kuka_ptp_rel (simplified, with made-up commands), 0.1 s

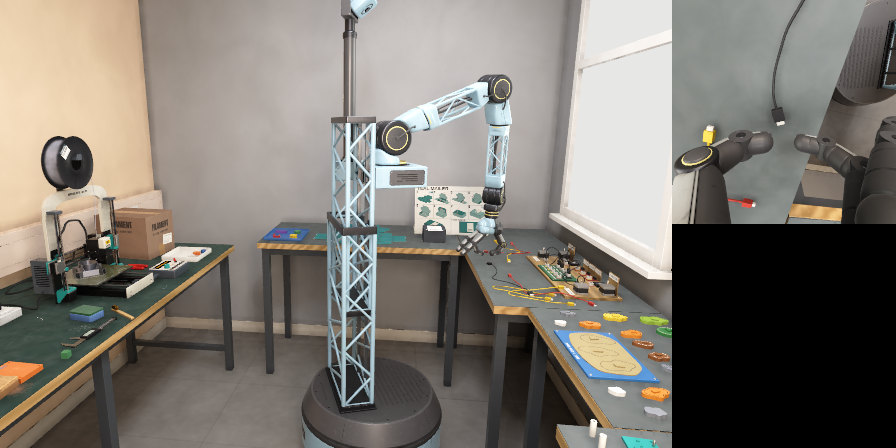R joints -6 62 6 115 -34 8 -129, 570 100 42, -5 0 -100, -99 15 5, 24, tips 0 -25 158, 30 123 158, 0 22 160, -30 124 157. Torso joints 739. Base. Camera -506 -1774 635, 19 96 -21, 98 -19 0

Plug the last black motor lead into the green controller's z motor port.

PTP_REL {A1 0.02, A2 -0.29, A3 0.03, A4 0.27, A5 -0.02, A6 0.03, A7 0.05}
